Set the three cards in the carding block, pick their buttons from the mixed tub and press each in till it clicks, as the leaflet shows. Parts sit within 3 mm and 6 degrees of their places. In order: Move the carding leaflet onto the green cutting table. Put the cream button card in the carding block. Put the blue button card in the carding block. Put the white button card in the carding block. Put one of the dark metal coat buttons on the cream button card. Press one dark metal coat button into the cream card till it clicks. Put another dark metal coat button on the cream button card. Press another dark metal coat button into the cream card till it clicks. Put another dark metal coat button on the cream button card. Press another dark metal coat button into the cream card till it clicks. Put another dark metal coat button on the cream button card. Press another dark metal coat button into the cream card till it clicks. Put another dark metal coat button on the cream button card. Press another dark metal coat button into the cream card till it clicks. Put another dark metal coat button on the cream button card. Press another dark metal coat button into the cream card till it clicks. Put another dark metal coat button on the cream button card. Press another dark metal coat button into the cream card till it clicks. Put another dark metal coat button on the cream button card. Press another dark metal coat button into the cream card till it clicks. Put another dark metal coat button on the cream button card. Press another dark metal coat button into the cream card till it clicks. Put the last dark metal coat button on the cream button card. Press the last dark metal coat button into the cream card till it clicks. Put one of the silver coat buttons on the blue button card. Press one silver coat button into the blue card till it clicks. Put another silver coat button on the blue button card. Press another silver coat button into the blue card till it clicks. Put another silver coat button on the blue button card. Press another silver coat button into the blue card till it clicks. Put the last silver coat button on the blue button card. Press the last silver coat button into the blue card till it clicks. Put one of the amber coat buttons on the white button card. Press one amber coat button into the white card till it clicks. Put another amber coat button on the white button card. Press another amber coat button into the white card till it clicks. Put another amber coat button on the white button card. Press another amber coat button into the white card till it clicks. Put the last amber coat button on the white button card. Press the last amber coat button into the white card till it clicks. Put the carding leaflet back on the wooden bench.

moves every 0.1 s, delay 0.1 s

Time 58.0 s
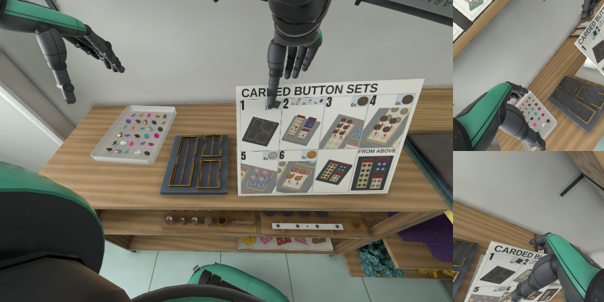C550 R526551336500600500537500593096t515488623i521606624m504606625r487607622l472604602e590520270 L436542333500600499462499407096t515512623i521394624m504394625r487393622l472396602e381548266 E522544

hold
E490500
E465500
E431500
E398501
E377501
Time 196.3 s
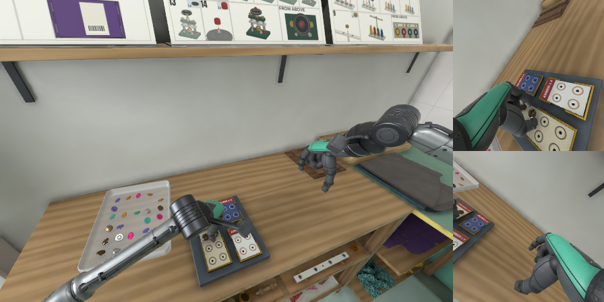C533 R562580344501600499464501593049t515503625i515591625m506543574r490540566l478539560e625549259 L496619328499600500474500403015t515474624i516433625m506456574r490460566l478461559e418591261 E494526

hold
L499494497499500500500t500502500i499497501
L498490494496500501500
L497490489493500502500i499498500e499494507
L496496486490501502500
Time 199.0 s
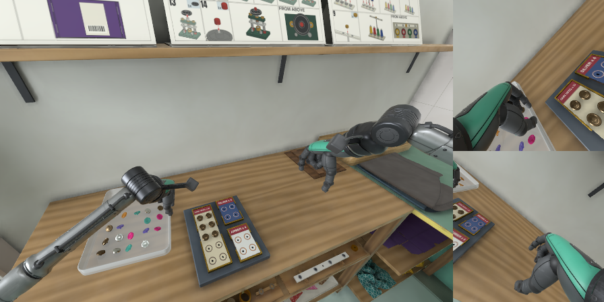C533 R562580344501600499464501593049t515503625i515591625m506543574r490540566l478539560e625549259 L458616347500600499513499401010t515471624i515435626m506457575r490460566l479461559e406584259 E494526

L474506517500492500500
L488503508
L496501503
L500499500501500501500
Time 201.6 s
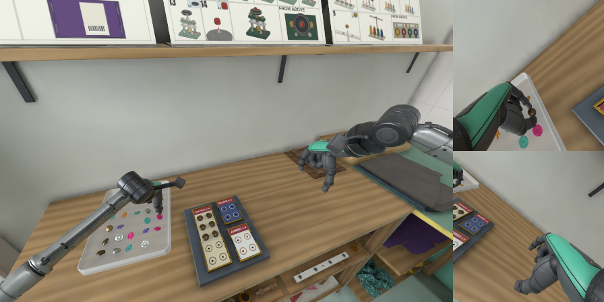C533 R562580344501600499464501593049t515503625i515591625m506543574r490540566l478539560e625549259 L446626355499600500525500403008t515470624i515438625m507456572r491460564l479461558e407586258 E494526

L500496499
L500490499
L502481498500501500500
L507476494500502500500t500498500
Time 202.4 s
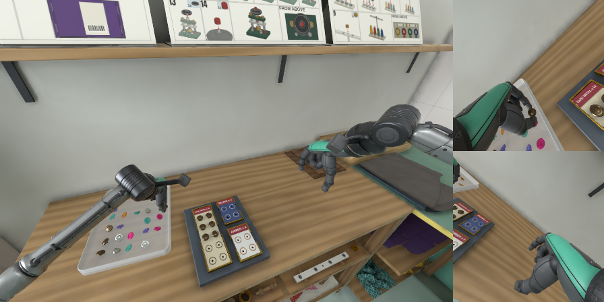C533 R562580344501600499464501593049t515503625i515591625m506543574r490540566l478539560e625549258 L455615347499600500514500401008t515470624i515438626m507456572r491460564l479461558e406585258 E494526

L549495461499516500500e503505497
L550498461499516500500
L549501461499516500500
L548503462499515499500
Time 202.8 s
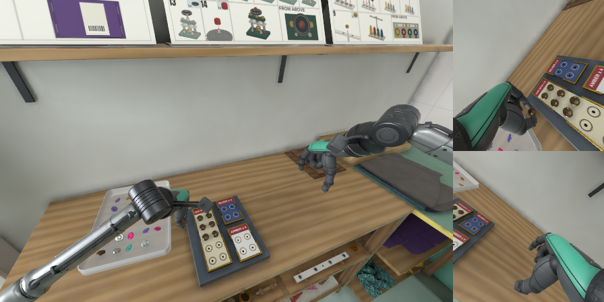C533 R562580344501600499464501593049t515503625i515591625m506543574r490540566l478539560e625549259 L475613331499600500492500400008t515470624i515438626m507456572r491460564l479461558e406586257 E494526

L542506466499513499500
L534509472500510500500
L522511482500506500500
L512511491
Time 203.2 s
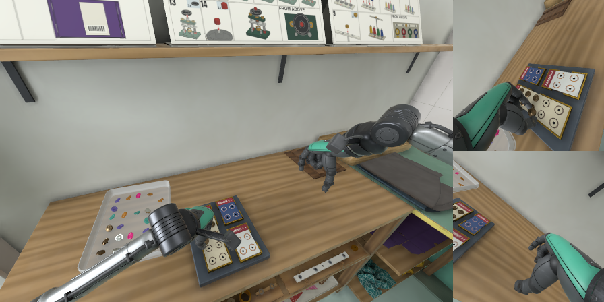C533 R562580344501600499464501593049t515503625i515591625m506543574r490540566l478539560e625549259 L491616318499600500475500403008t515470624i515438626m507456572r491460564l479461558e411590256 E494526

L504509497
L500506499
hold
hold
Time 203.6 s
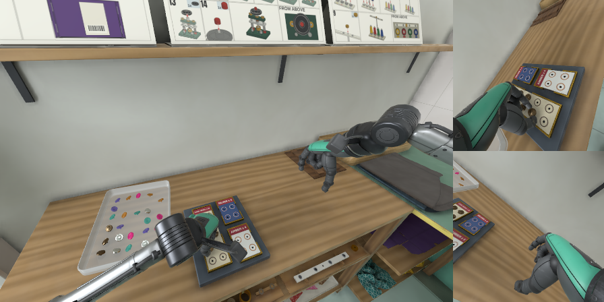C533 R562580344501600499464501593049t515503625i515591625m506543574r490540566l478539560e625549259 L493619317499600500474500403008t515470624i515438626m507456572r491460564l479461558e413592255 E494526

hold
Lt500499500i500501500
Lt500501500i500501500
Li500499500
Lt500502500i500498500
Lt500502500i500497500
Lt500503500i499496500
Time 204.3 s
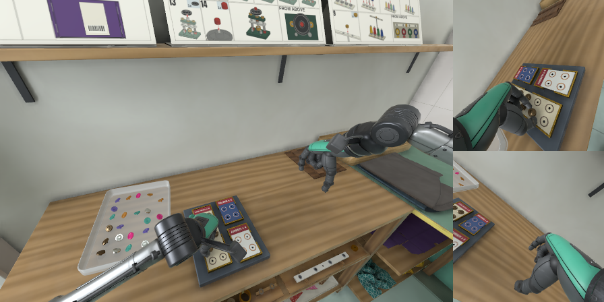C533 R562580344501600499464501593049t515503625i515591625m506543574r490540566l478539560e625549259 L493619317499600500474500403010t515472624i515437626m507456572r491460564l479461558e412592255 E494526

Lt500504500
Lt500504500
Lt500502500i500498500
hold
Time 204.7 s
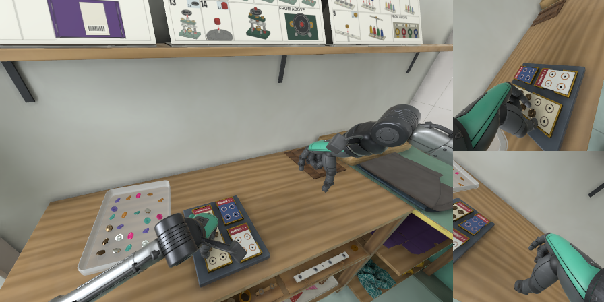C533 R562580344501600499464501593049t515503625i515591625m506543574r490540566l478539560e625549259 L493619317499600500475500403016t515475624i515433626m507456572r491460564l479461558e412592255 E494526

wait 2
L499495498498501500500t500502500i500497500m500500501r500500501l500500501
L498490495496501501500i500498500
L497491490493500502500t500501500m500500502
L496496486491500503500r500500501l500500501
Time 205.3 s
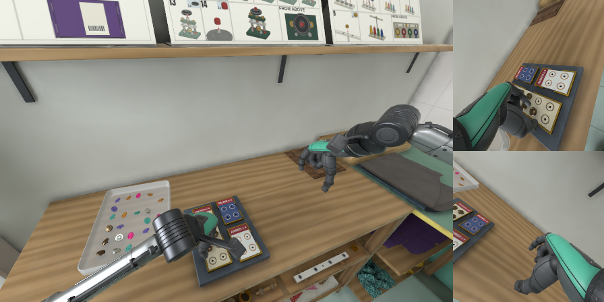C533 R562580344501600499464501593049t515503625i515591625m506543574r490540566l478539560e625549259 L492617315499600496474496404018t515477624i515430626m507456573r491460565l479461559e412592256 E494526

L497501490493500502500
L499505496t500499500
L500507500499500500500
L500507500
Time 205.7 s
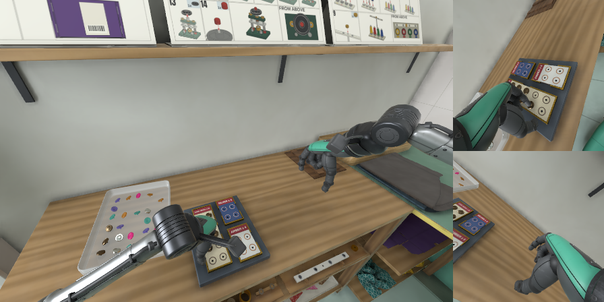C533 R562580344501600499464501593049t515503625i515591625m506543574r490540566l478539560e625549259 L491617312496599489474488404018t515476624i515431626m507457574r491460566l478461559e413591256 E494526

L500507499i500499500
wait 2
Li500497500
L499505498t500497500i500500501
L499500499t500495500i500502501
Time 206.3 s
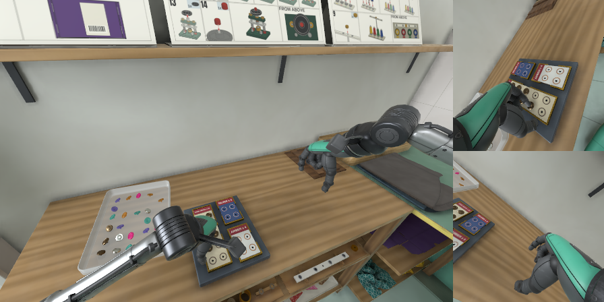C533 R562580344501600499464501593049t515503625i515591625m506543574r490540566l478539560e625549259 L491618312497599490474489404017t515476624i515432625m507456574r491460566l478461559e413592256 E494526

L498494499498502500500
L488489501500507500500t500498500i500502500e486490500
L475486502502513499500t500498499i500503499m500500499r499500499l501500499e470483492
L457490502503521498500
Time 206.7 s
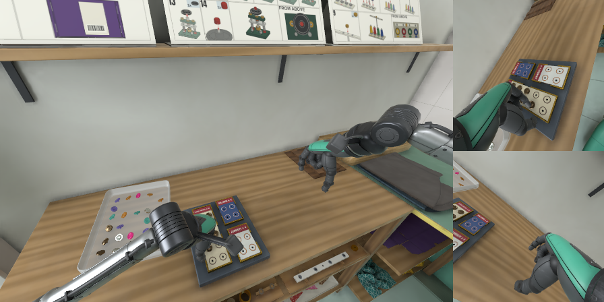C533 R562580344501600499464501593049t515503625i515591625m506543574r490540566l478539560e624549258 L489615312496599489470488405012t515472624i515433626m507456574r491460566l478461559e411590256 E494526

L444496502503528497500t500499500m499500500r499500500l501500500
L437499502504532497500i500501500m499500500
L437500502504533496500m500500499r500500499l500500499
L438501502503533496500
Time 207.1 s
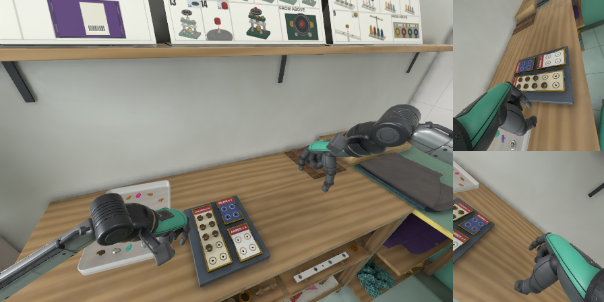C533 R562580344501600499464501593049t515503625i515591625m506543574r490540566l478539560e625549259 L469613313496600495439494421009t515470624i515435625m506456573r490460565l479461559e391578244 E494526

L437502503503533497500i500501500
L438505504502534498500t500501500i500500501m500500502r500500502l500500501
L439507504501535499500l500500502
L440509504500536499500
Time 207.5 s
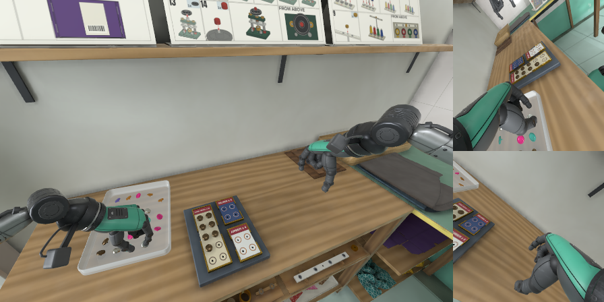C533 R562580344501600499464501593049t515503625i515591625m506543574r490540566l478539560e625549259 L444615314499600500410499457009t515470624i515436625m506457573r490460565l479461558e380565234 E494526

L443510503499535500500
L454508502499529500500
L467506501499521500500
L482503500499511500500
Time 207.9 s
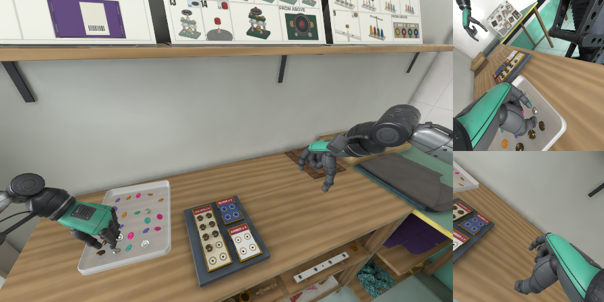C533 R562580344501600499464501593049t515503625i515591625m506543574r490540566l478539560e625549258 L422618316500600500400500502010t515471624i515436626m506457574r490460566l478461560e382566238 E494526

hold
L500500499500501501500
hold
hold
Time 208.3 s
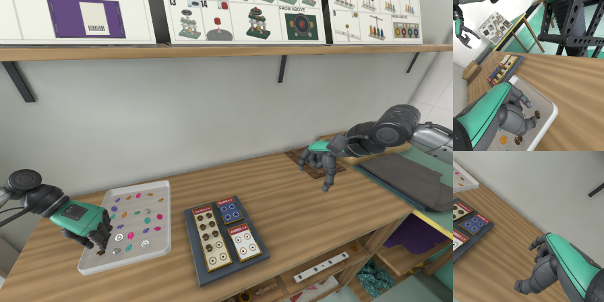C533 R562580344501600499464501593049t515503625i515591625m506543574r490540566l478539560e625549259 L417619316500600500401500512010t515471624i515436626m506456574r490460566l478461560e383567241 E494526

L500506499499499500500
L500511499
L500514499499499500500
L500513499
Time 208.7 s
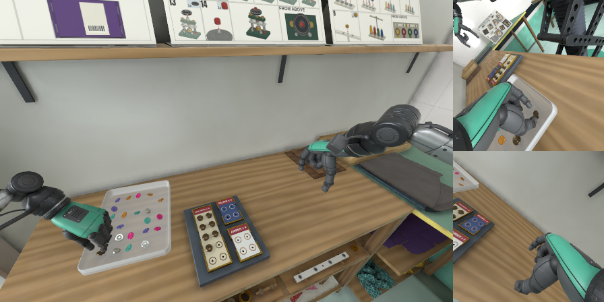C533 R562580344501600499464501593049t515503625i515591625m506543574r490540566l478539560e625549259 L417621316500600500401500512010t515471624i515436626m506457574r490460566l478461560e383567240 E494526

L500511499
L500509500
hold
hold
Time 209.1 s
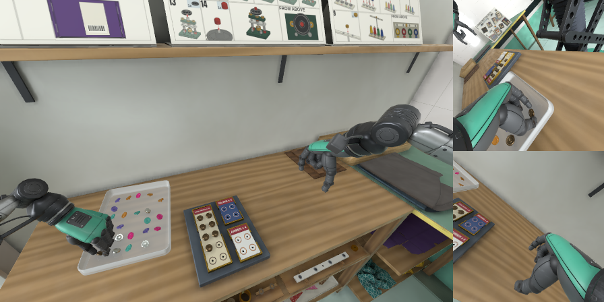C533 R562580344501600499464501593049t515503625i515591625m506543574r490540566l478539560e625549259 L417626315500600499401500511010t515471624i515436626m506456574r490460566l478461560e384569240 E494526

Li499499499
hold
hold
hold
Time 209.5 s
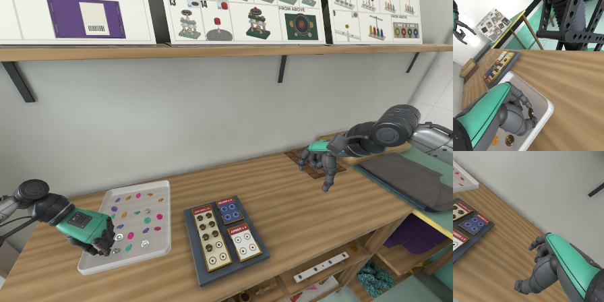C533 R562580344501600499464501593049t515503625i515591625m506543574r490540566l478539560e625549259 L417626315500600499401500511010t515471624i515436625m506456575r490460566l478461560e384569241 E494526

Lt500498500i500501500
Lt500496500i500503500
hold
Lt500499500i500501500m500500499r500500499l501500499
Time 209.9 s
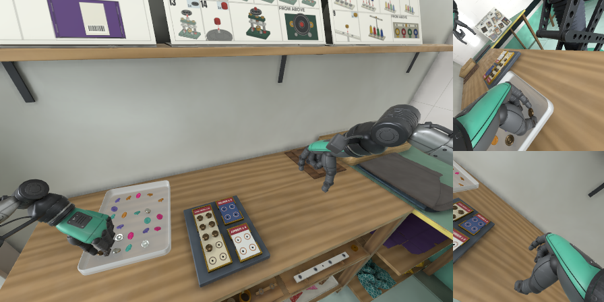C533 R562580344501600499464501593049t515503625i515591625m506543574r490540566l478539560e625549259 L417626315500600499401500511009t515470624i515436625m506456575r490460566l478461560e384569241 E494526

hold
Lt500498500i500501500m500500498r500500498
Ll500500499
hold
Lm500500499r500499499
L500500500
L500496500
L501489500500499500500
